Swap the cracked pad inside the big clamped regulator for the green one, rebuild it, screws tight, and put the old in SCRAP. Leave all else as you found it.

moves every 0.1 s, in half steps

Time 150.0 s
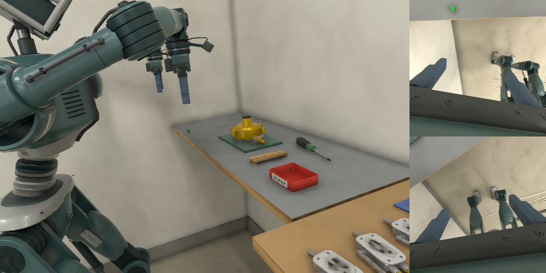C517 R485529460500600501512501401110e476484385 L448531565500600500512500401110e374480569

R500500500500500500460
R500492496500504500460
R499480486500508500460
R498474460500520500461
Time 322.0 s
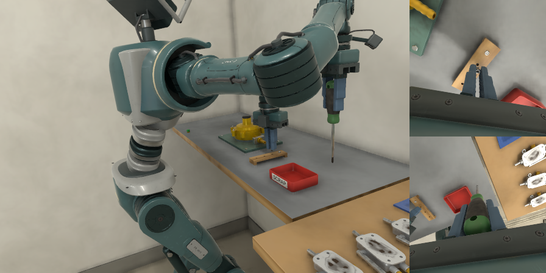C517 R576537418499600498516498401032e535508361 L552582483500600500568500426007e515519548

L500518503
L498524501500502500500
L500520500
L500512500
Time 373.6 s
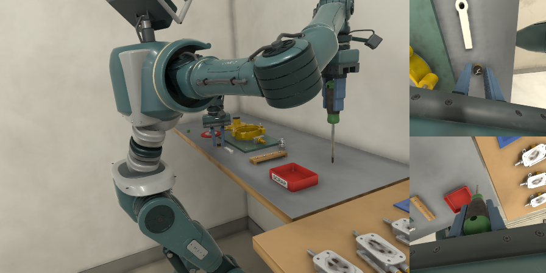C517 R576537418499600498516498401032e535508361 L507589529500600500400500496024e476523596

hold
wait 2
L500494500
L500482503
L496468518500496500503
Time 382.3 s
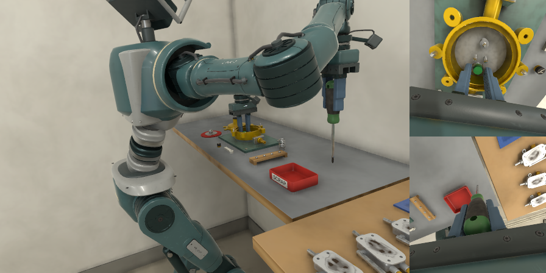C517 R576537418499600498516498401032e535508361 L536582545500600500407500463023e481517594

L499448498
L495436494500498500503
L476438470
L455456446
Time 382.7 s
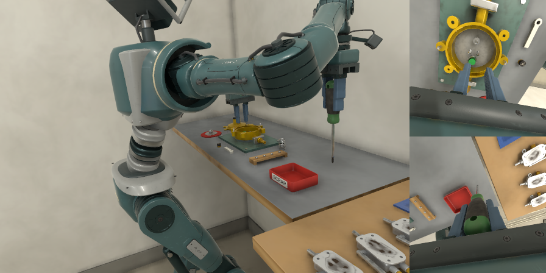C517 R576537418499600498516498401032e535508361 L532569541500600500408500462026e480511595

L441480429e517486492
L437500423e525496483
L436526426e528510481
L441548432
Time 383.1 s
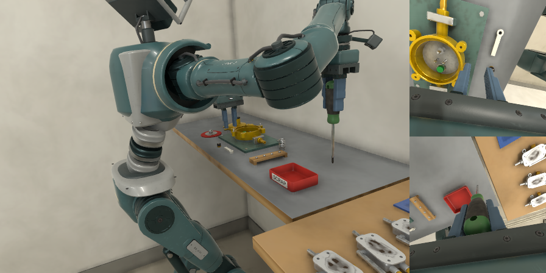C517 R576537418499600498516498401032e535508361 L519572525500600500408501462026e485511592

L458564449
L474570467
L486556483
L495536494
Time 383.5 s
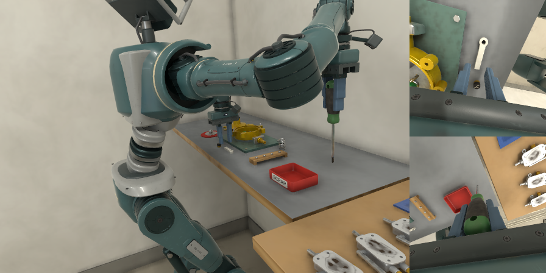C517 R576537418499600498516498401032e535508362 L514585518500600500408500462026e489519588

L500516500
hold
L500500500
hold
L500502500
L500510500
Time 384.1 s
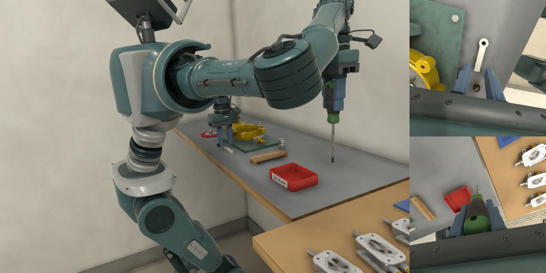C517 R576537418499600498516498401032e535508361 L514586518500600500408500462026e489520588

L500518500
L500520500
L500518500
L499512498
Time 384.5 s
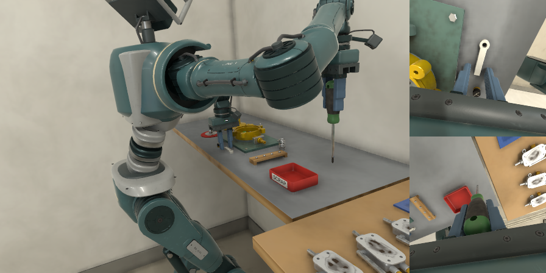C517 R576537418499600498516498401032e535508361 L514590518500600500408500462026e489523588

L500504500
hold
hold
L500500500500500500473
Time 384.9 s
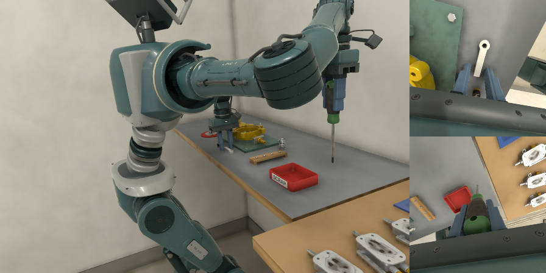C517 R576537418499600498516498401032e535508361 L514591518500600500408500462026e489523588

hold
hold
hold
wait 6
L500498500
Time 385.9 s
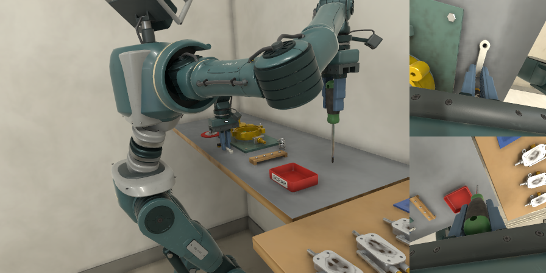C517 R576537418499600498516498401032e535508361 L514591518500600500408500462009e489523588

L500486500
L501468502
L506442508
L514420517
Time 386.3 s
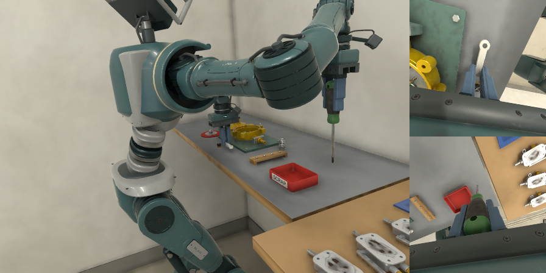C517 R576537418499600498516498401032e535508361 L514584519500600500408500462009e489519589

L528416532
L540426547
L554444562e474460518
L560462570
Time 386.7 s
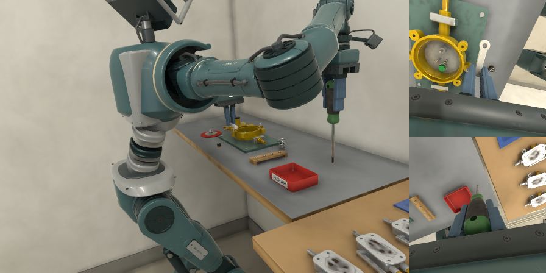C517 R576537418499600498516498401032e535508361 L521569527500600500408500462009e484509593

L564490574
L561514571
L545542554
L526558530
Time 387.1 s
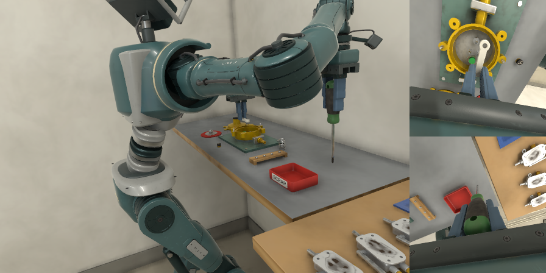C517 R576537418499600498516498401032e535508361 L534568542499600499408499462009e481511595

L510552513
L502534503
L500516500
hold
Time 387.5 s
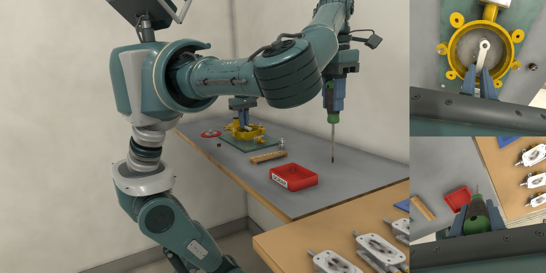C517 R576537418499600498516498401032e535508361 L536578544500600500408500462009e481515595

hold
L500502500500502500500
L501506502
L500510500
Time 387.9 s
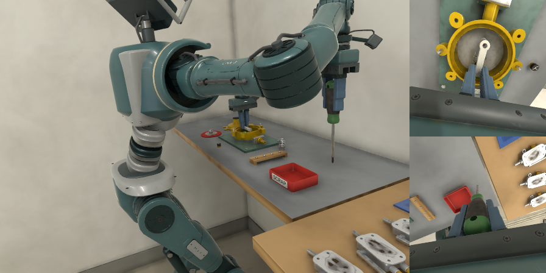C517 R576537418499600498516498401032e535508361 L536578545500600500407500463009e481515595

L500512500
L500508500
hold
hold
L500506500
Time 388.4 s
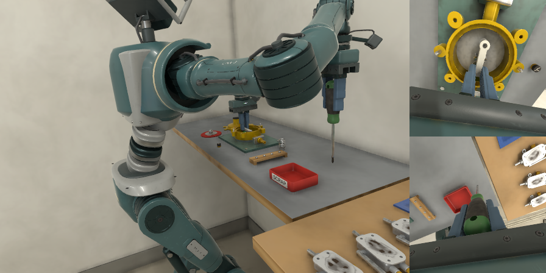C517 R576537418499600498516498401032e535508361 L536580544500600500407500463009e481516594

L500510500
L500512500
L500510500
L500506500
